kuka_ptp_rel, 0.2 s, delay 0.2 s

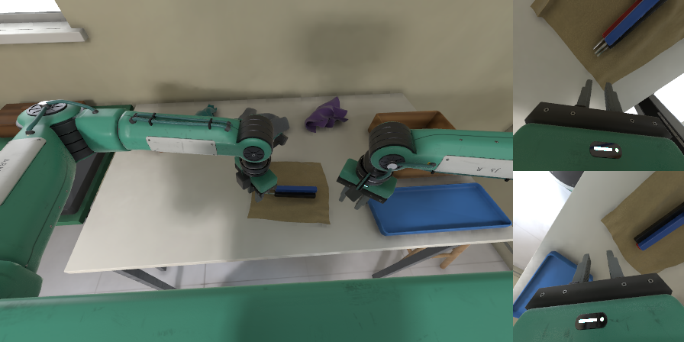R joints 91 66 -105 136 -100 80 -73, 395 -269 69, 0 0 -100, 59 80 0, 32. L joints 81 18 -93 114 80 -89 40, 432 -16 67, 0 1 -100, -84 -55 -1, 25. Torso joints 569. Head -3 53. Camera 129 -5 572, 60 -3 -80, -5 -100 0

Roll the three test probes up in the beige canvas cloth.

R: PTP_REL {A1 0.51, A2 -1.58, A3 -1.51, A4 0.57, A5 -0.72, A6 -0.78, A7 -1.46}
L: PTP_REL {A1 -0.56, A2 0.89, A3 0.27, A4 1.71, A5 -0.40, A6 -0.48, A7 8.34}
